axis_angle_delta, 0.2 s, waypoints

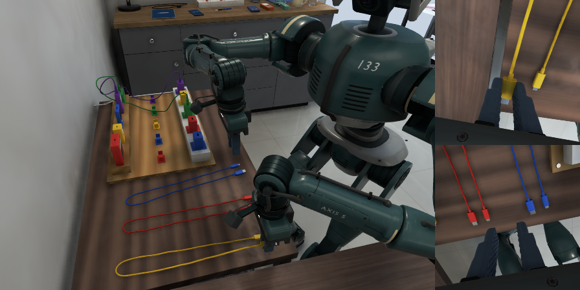R 393 -81 142, -9 4 -100, -35 -94 -1, 24. L 465 144 48, -4 2 -100, -40 -92 0, 15. Base. Camera 763 382 614, -44 -65 -62, -83 56 0

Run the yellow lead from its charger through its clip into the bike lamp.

right position: 1.7 4.2 -1.4; rotation: 0.26 0.93 -0.27 1.6
left position: 2.1 3.4 3.2; rotation: -0.34 -0.81 0.47 2.3; gripper: 0.0
base: 0.0 0.0 0.0
